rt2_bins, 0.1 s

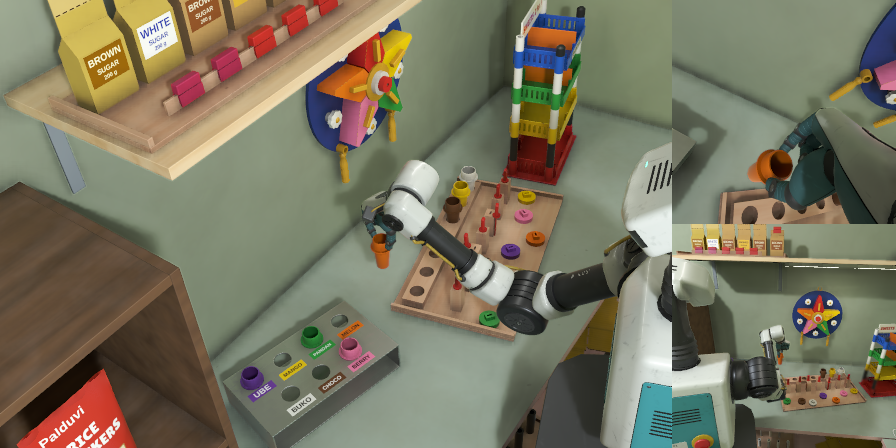R 551 -367 189, 0 0 -100, 85 -53 0, 20, tips 15 21 124, 15 67 126, 7 45 63, -10 42 56, -22 42 51. Base. Camera 119 746 1250, 33 -69 -65, -93 -35 -10

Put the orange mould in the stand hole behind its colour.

0 134 145 126 128 128 128 242 128 128 128 128 128 128 128 128 128 128 128 128 128 128 128 128 128 128
